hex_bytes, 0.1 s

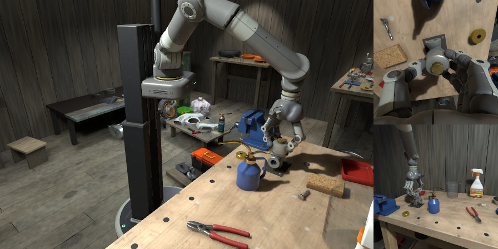R 361 449 842, 0 100 0, -57 0 82, 54, tips 0 -35 176, 30 27 176, 0 42 179, -30 29 177. Camera 558, 0 41 91, 100 -1 0

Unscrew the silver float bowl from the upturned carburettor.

8068017FD8008018979FD8007F1803800814801800811801800810801
